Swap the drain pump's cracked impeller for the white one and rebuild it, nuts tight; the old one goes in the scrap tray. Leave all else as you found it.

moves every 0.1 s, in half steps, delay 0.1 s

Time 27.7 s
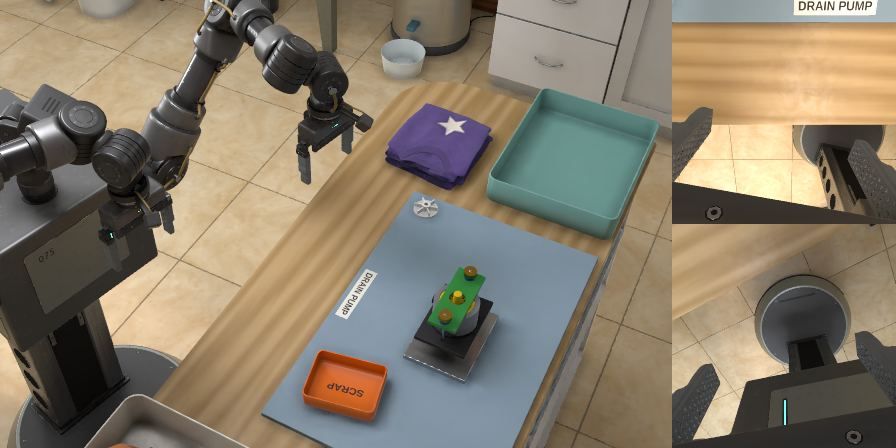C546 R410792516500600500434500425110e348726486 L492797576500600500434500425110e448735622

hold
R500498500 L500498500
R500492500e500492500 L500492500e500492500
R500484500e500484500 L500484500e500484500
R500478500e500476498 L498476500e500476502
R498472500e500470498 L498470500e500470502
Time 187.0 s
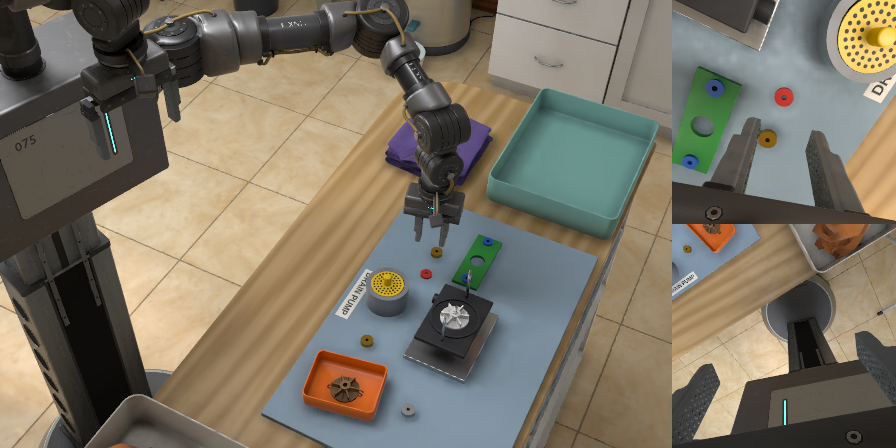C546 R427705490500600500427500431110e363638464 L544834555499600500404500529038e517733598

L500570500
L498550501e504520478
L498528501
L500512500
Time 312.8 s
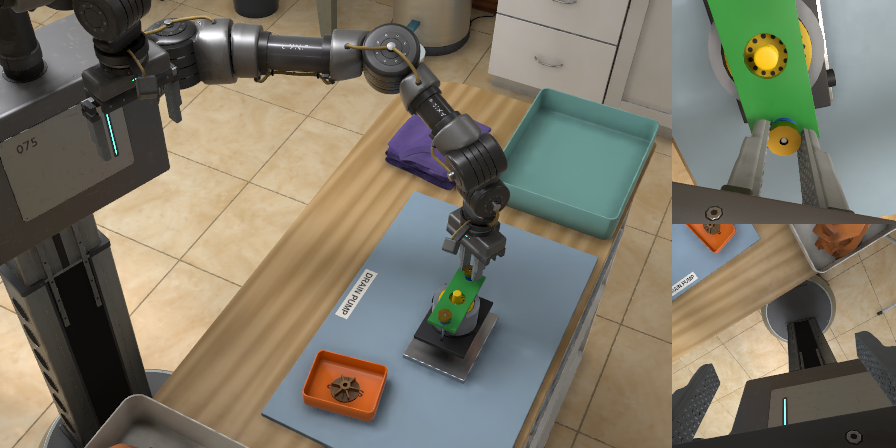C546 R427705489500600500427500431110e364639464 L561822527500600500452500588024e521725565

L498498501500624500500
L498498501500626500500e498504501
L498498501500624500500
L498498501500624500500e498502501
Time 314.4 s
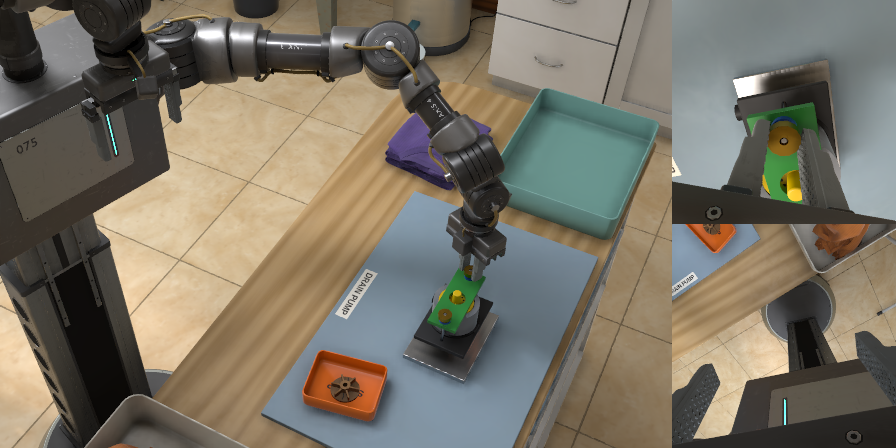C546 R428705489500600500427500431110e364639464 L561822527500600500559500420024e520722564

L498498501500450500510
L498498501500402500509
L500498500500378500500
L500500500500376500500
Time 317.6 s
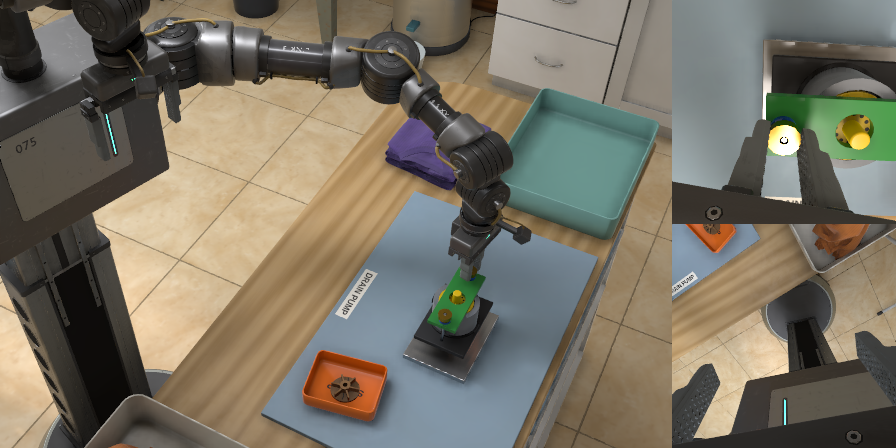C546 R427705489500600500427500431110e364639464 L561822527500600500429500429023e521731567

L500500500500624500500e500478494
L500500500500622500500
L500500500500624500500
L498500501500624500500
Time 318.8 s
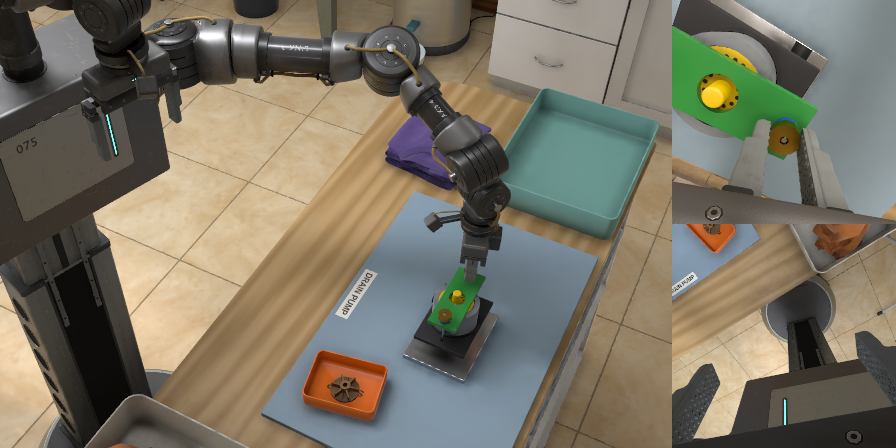C546 R427705489500600500427500431110e364639464 L561822527500600500531500595023e521726565

L498500501500624500500
L498500501500624500500e501502502
L498500501500624500500
L498500501500622500500e503502503
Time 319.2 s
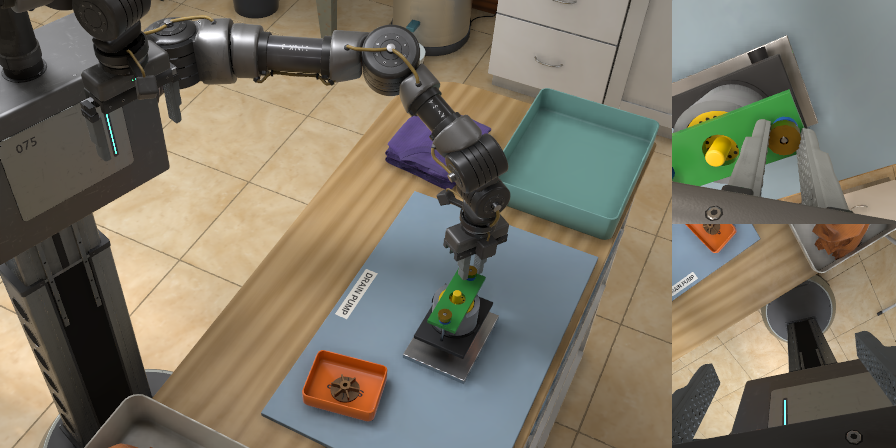C546 R427705489500600500427500431110e364639464 L561822527500600500593500536023e521725565

L498500501500626500500
L498500501500626500500e503500503
L498500501500624500500
L498500501500616500500
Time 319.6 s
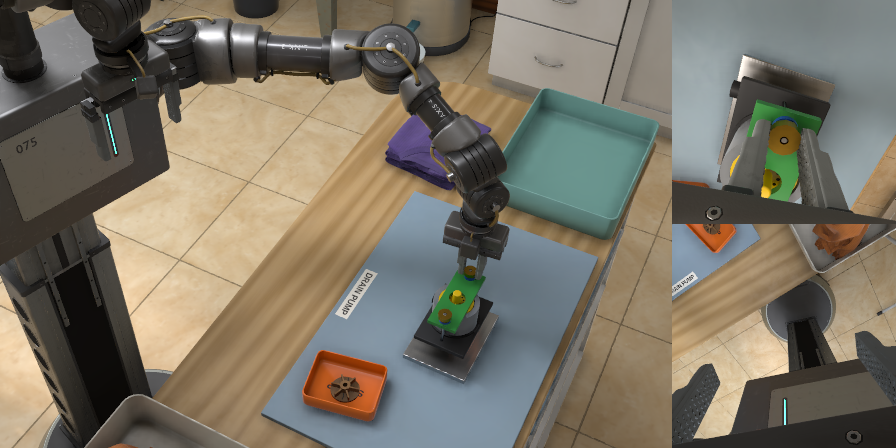C546 R427705489500600500427500431110e364639464 L561822527500600500586500449023e521725565

L498500501500574500500
hold
hold
L500500500500500500500
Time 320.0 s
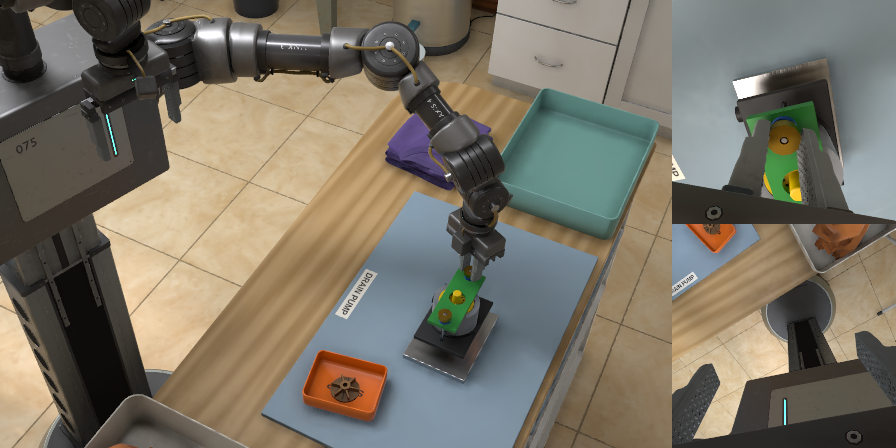C546 R427705489500600500427500431110e364639464 L561822527500600500556500417023e521723564

hold
hold
L500500500500450500510
L500500500500400500500
L500500500500378500500
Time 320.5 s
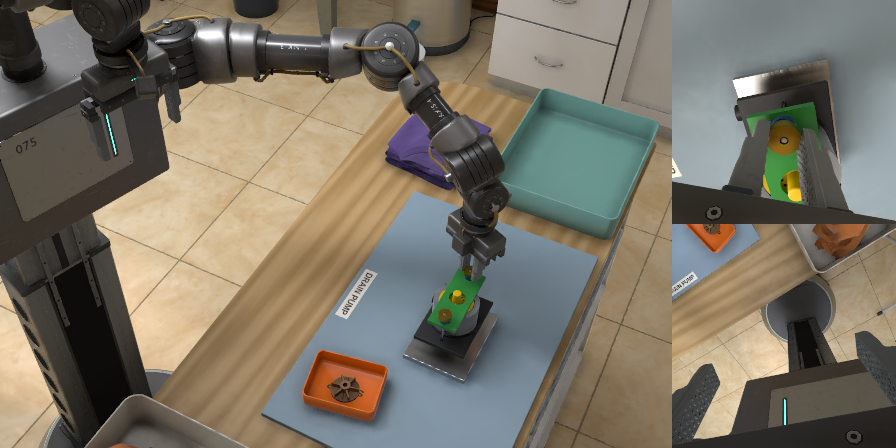C546 R427705489500600500427500431110e364639464 L561822527500600500566500425023e521724564

L498500501500376500500
L498500501500374500500
L500498500500374500500
L500500500500376500500
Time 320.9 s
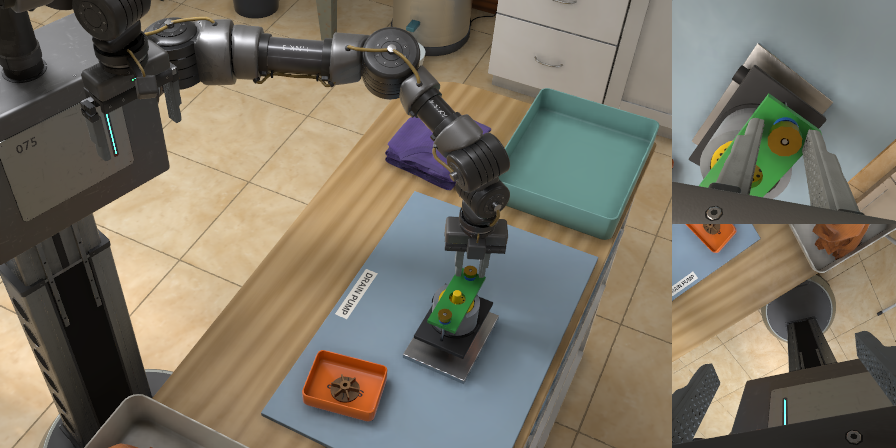C546 R427705489500600500427500431110e364639464 L561822527500600500600500504033e521728566

L500500500500376500500
L500500500500376500500e499510502
L500500500500374500500
L500500500500374500500e500500500
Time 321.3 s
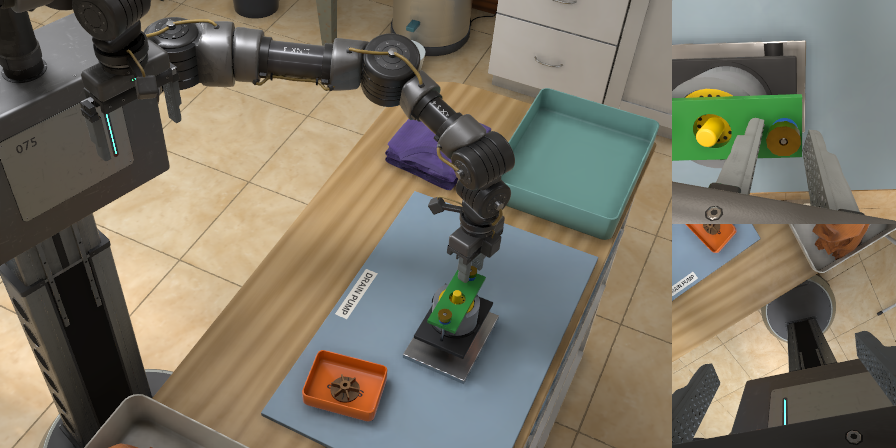C546 R427705489500600500427500431110e364639464 L561822527500600500560500580033e521732567

L498500501500376500500
L499498498500376500500e500496500
L500500500500376500500e500494500
L500498500500376500500
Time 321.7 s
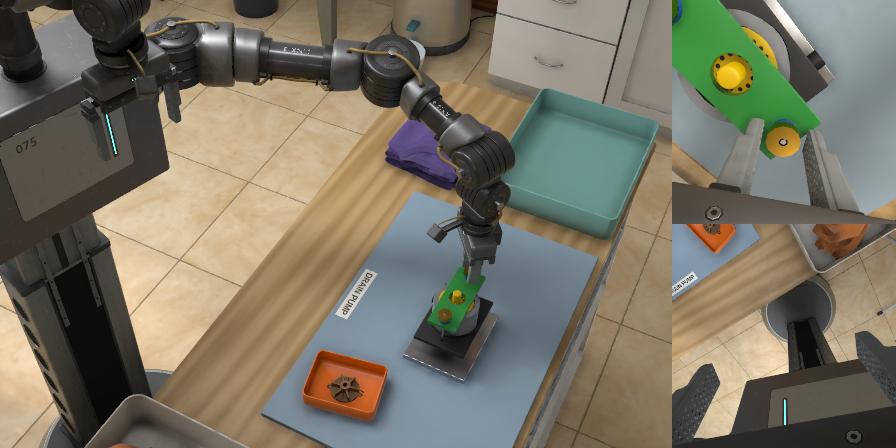C546 R427705489500600500427500431110e364639464 L561822527500600500475500597033e521733567

L498500501500374500500e501498502
L498500501502376499500
L499498498500376500500e501496497
L500500500500374500500e501498498
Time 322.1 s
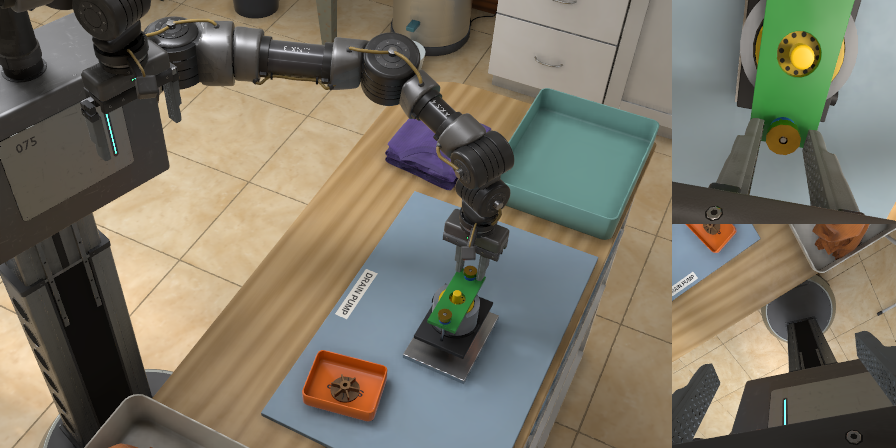C546 R427705490500600500427500431110e364639464 L561822527500600500409500542033e521732567

L500498500500374500500
L498500499500376500500e500504500
L499500502500376500500e502496499
L500500500500376500500
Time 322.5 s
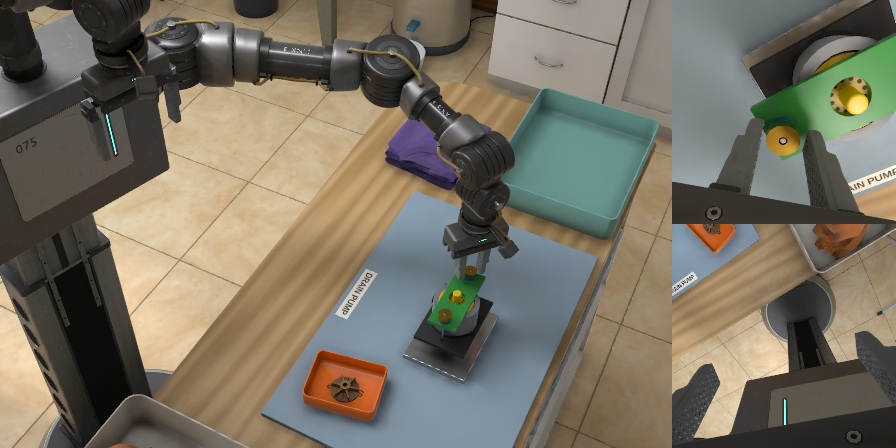C546 R427705489500600500427500431110e364639464 L561822527500600500411500455033e521733567

L500500500500376500500e499498498
L500500500500376500500
L499498498500390500485
L498500501500472500500
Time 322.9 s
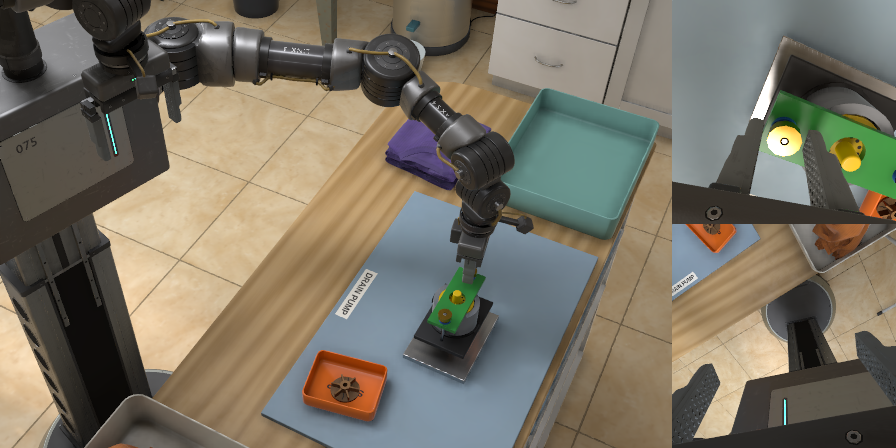C546 R427705489500600500427500431110e364639464 L561822527500600500479500402033e521732567

L500500500500566500500
L500500500500614500500e503478495
L500498500500624500500
L498498501500624500500
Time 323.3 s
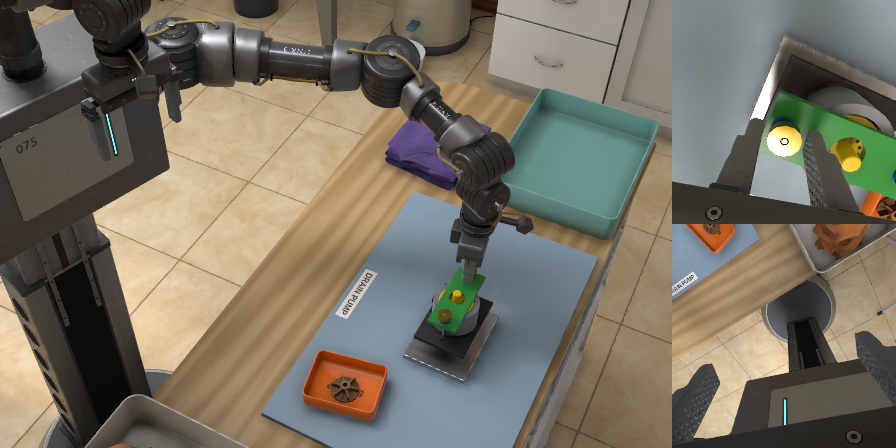C546 R427705490500600500427500431110e364639464 L561823527500600500458500409033e521732566

L498500501500624500500
L500500500500624500500
L500500500500624500500e500474492
L500500500500624500493e503484495
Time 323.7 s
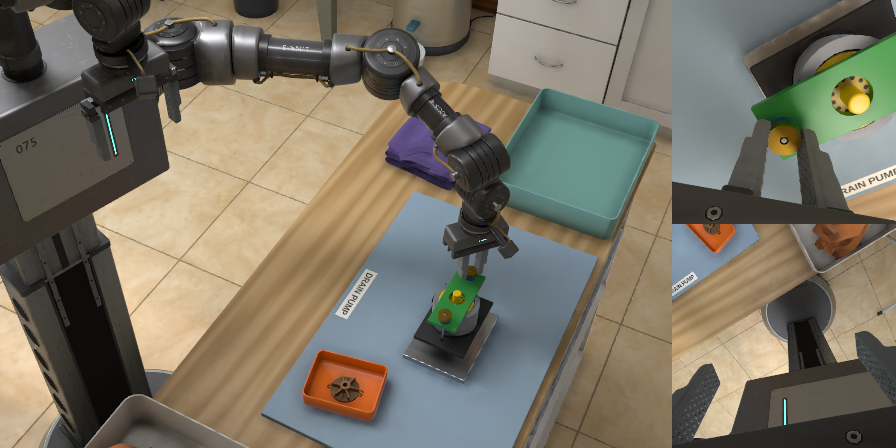C546 R427705489500600500427500431110e364639464 L561822527500600500403500476023e521728566

L499500498500624500504
L498500499500624500500e500498500
L498500501500624500500e501502502
L498500501500626500500e501504502
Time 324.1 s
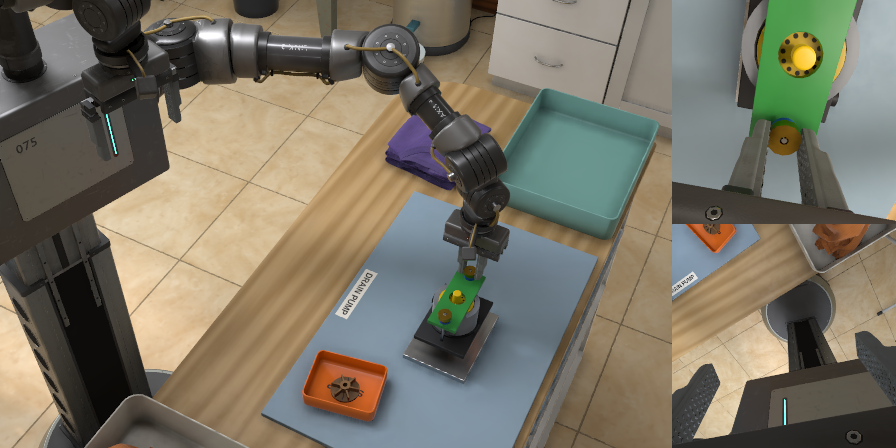C546 R427705489500600500427500431110e364639464 L561822527500600500420500560023e521725565

L498500501500624500500
L498500501500624500500e498502499
L498500501500624500500e503506501
L498500501500626500500
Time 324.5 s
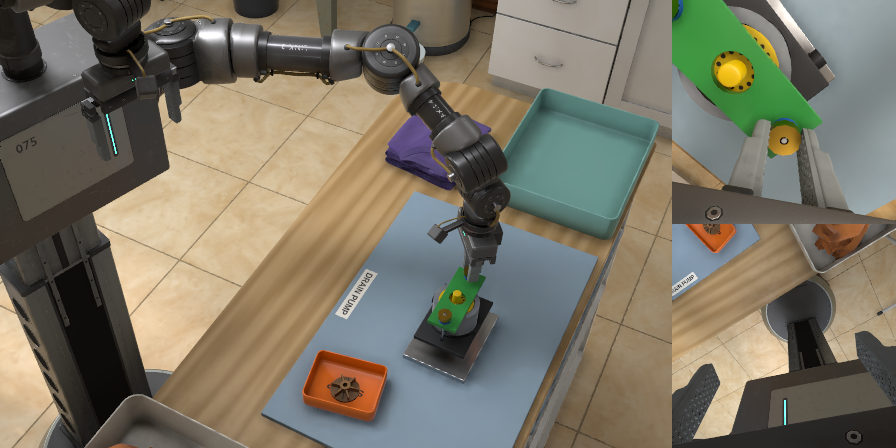C546 R427705489500600500427500431110e364639464 L561823527500600500496500600023e521725565

L498500501500626500500e502500499
L498500501500624500500e503506501
L498500501500624500500e501506502
L498500501500624500500e500502500
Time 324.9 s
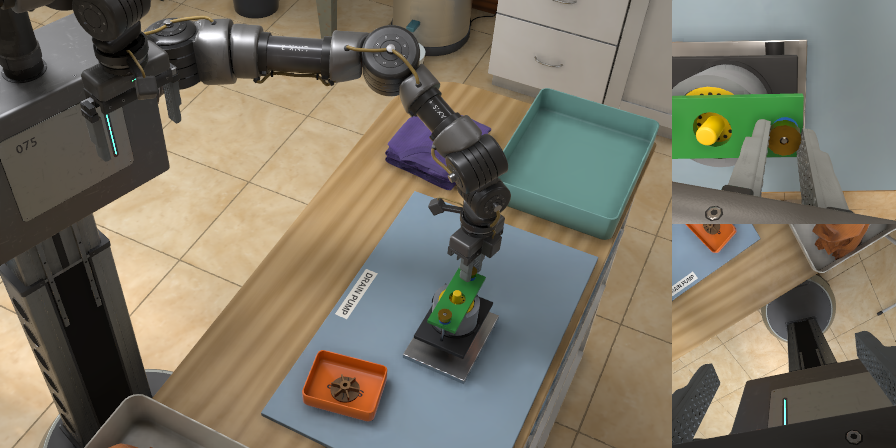C546 R427705489500600500427500431110e364639464 L561823526500600500575500566023e521726565

L498500501500624500500
L498500501500624500500e500500500
L499500503500624500500
L499500503500624500500
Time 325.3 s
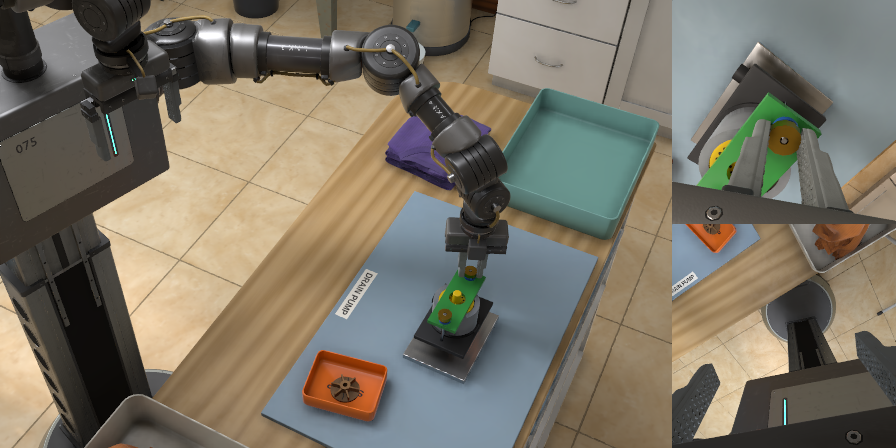C546 R427705489500600500427500431110e364639464 L561823526500600500598500482023e521725564

L499500503500616500500
L501500502500576500500
hold
hold
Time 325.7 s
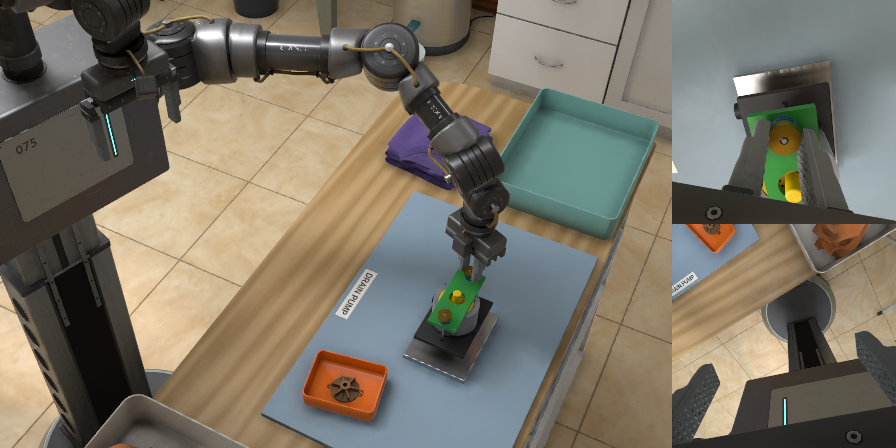C546 R427705489500600500427500431110e364639464 L561823527500600500559500420023e520723563

L500500500500500500500
hold
L500500500500474500510
L501500502500426500500
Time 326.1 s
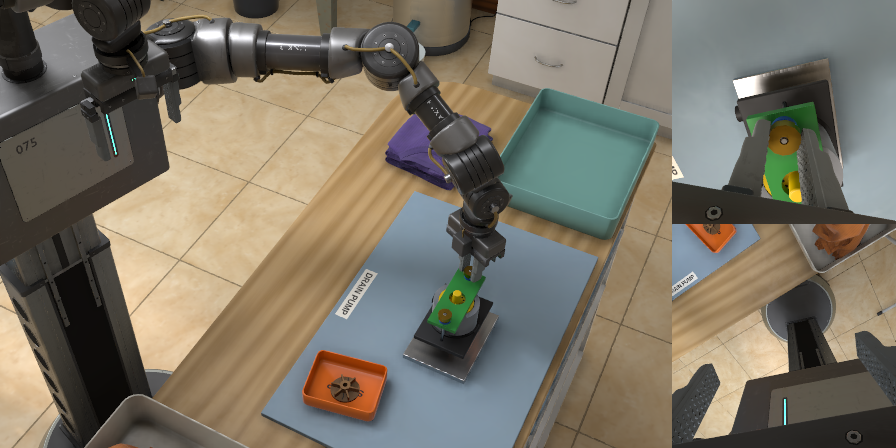C546 R427705489500600500427500431110e364639464 L561823527500600500559500419023e520723563

L501500502500390500500
L500500500500378500500
L500500500500376500500
L500500500500376500500
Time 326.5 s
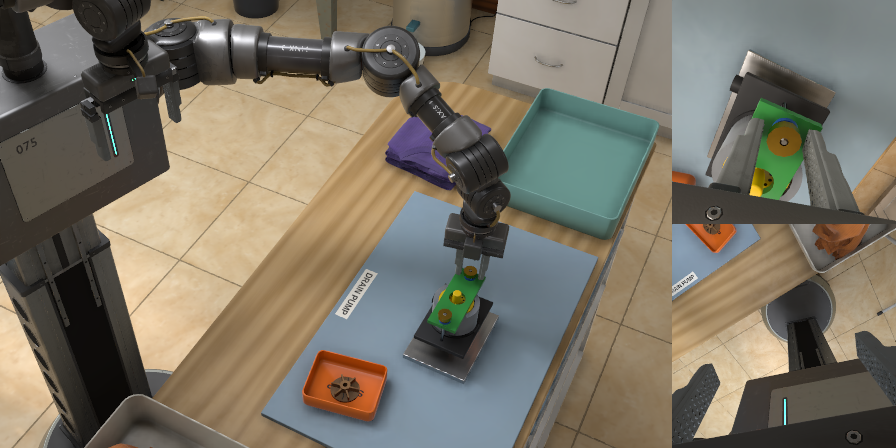C546 R427705490500600500427500431110e364639464 L561823527500600500598500482033e521726565

L500498500500376500500
L498500499500378500500
L498500499500376500500
L500500500500378500500e501510502
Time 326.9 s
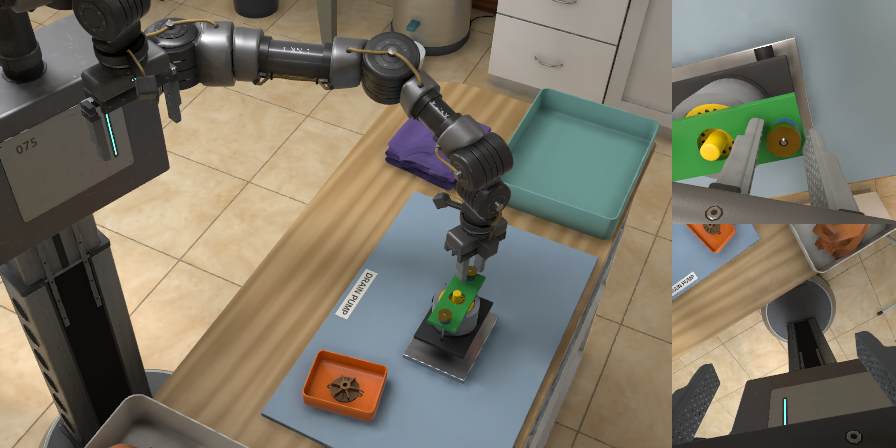C546 R427705489500600500427500431110e364639464 L561823527500600500576500565033e521731566

L500500500502376499500
L500500500502376499500e498500499
L498500499500376500500
L500498500500376500500e500494500
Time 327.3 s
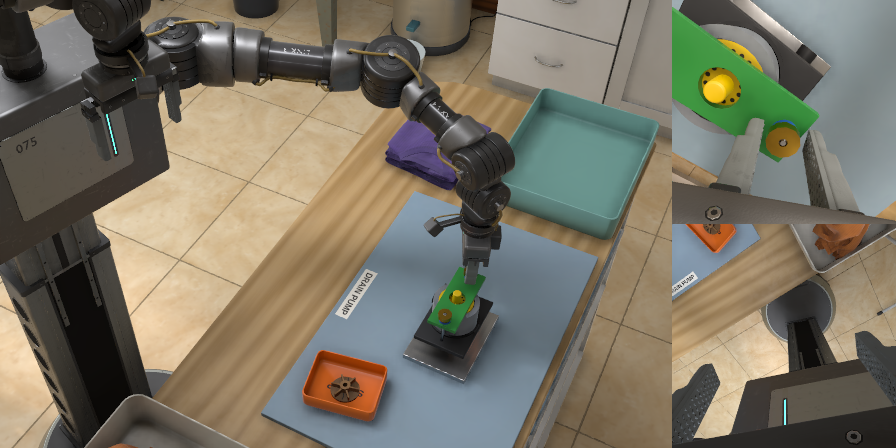C546 R427705489500600500427500431110e364639464 L561823527500600500497500600033e521733566

L501500502500376500500
L500498500500376500500e502500499
L498500501500374500500e501496502
L499498498500374500500
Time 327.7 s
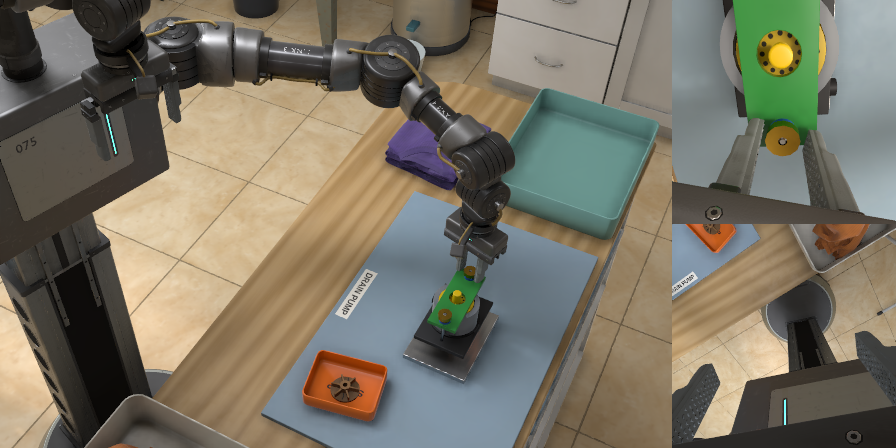C546 R427705489500600500427500431110e364639464 L561823527500600500421500561033e521733567

L500500500500378500500e500498500
L498500501500376500500
L500498500500376500500e502500499
L498500501501374502500e501498496
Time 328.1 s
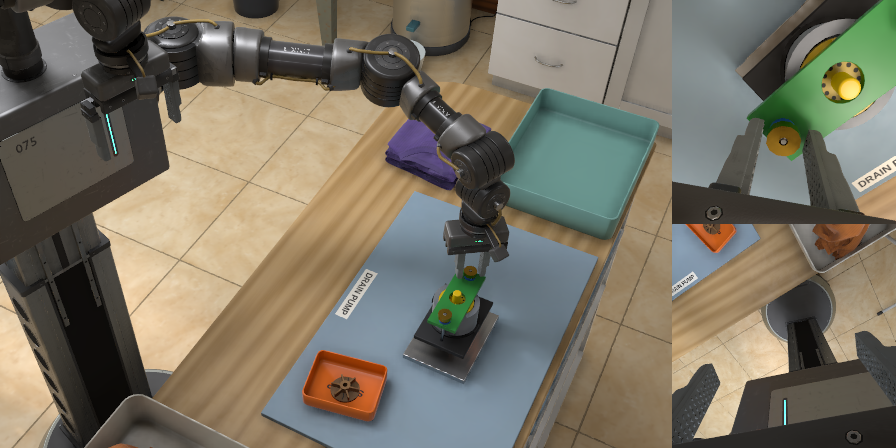C546 R427705489500600500427500431110e364639464 L561823527500600500403500477033e521733567

L499498498500376500500e503496495
L500500500500376500500e500498500
L500500500500376500500e500500500
L500500500500376500500
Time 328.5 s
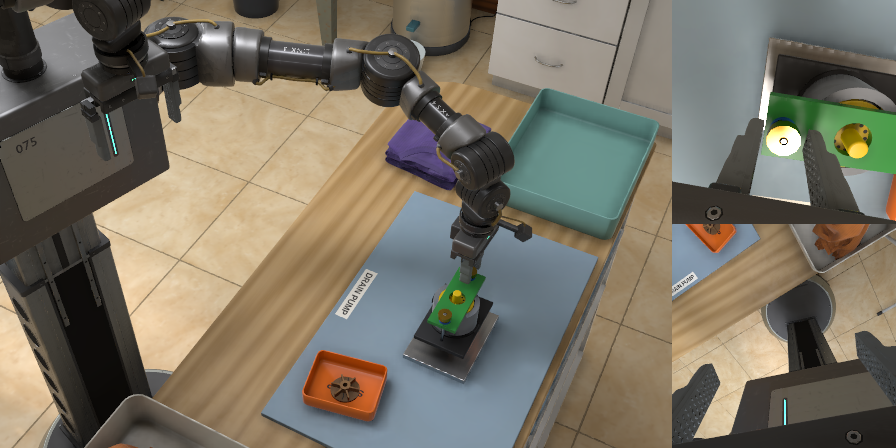C546 R427705489500600500427500431110e364639464 L561823527500600500456500410033e521732567

L498500501500402500500
L499500502500450500500
hold
L500500500500498500500
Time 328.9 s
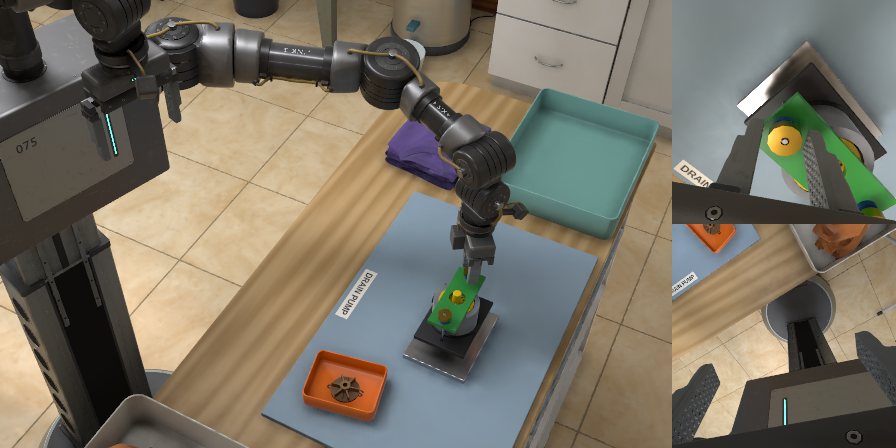C546 R427705489500600500427500431110e364639464 L561823527500600500511500401033e520734567

hold
L499500498500508500480
L499498498500544500500e499488498
L500498500500584500500
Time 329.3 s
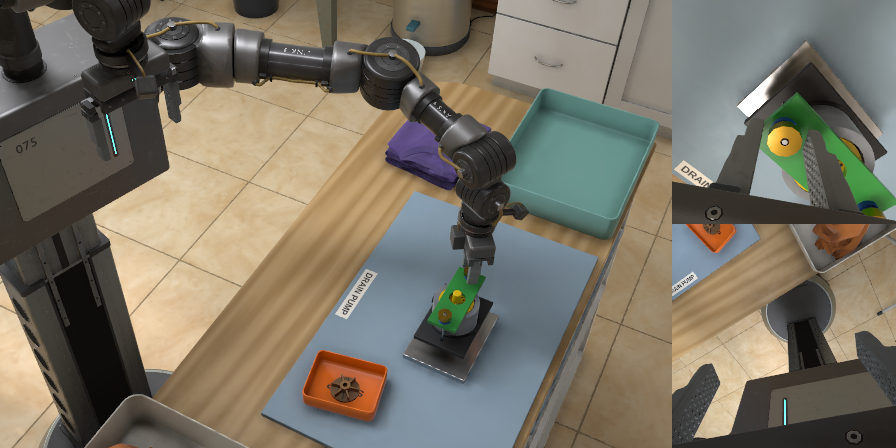C546 R427705489500600500427500431110e364639464 L561823527500600500506500400033e520734567

L500498500500604500500
L500500500500608500500
L500500500500608500500e499480496
L500500500500610500500
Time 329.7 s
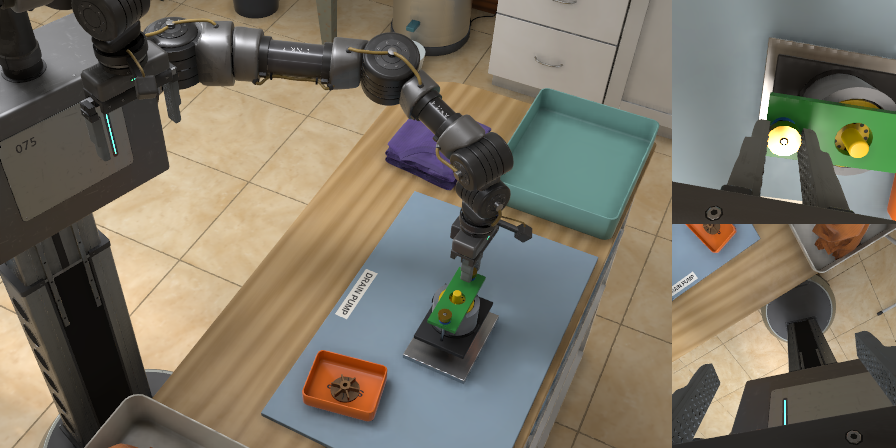C546 R427705489500600500427500431110e364639464 L561823527500600500438500421024e521731566

L500500500500608500500
L500500500500608500500
L500500500500608500500
L498500501500608500500
